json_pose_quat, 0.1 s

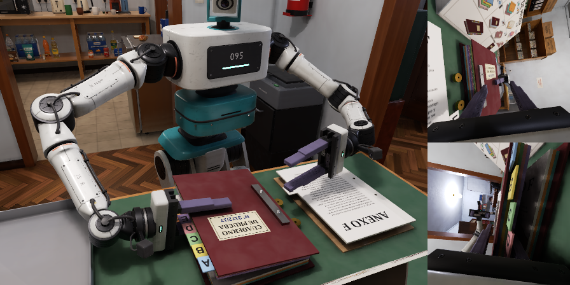R 465 -247 59, 19 97 -12, -2 -12 -99, 40. L 502 -83 128, 0 -99 -16, 0 -16 99, 64. Base. Camera 907 -564 536, -74 48 -48, 53 85 2
{"right": {"position": [0.465, -0.247, 0.059], "rotation": [0.660, -0.745, 0.071, -0.068], "gripper": 0.040}, "left": {"position": [0.502, -0.083, 0.128], "rotation": [0.647, 0.762, -0.002, 0.000], "gripper": 0.064}, "base": [0.000, 0.000, 0.000]}

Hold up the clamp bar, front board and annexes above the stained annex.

{"right": {"position": [0.464, -0.248, 0.058], "rotation": [0.662, -0.743, 0.070, -0.069], "gripper": 0.032}, "left": {"position": [0.501, -0.083, 0.129], "rotation": [0.649, 0.761, -0.003, 0.000]}}
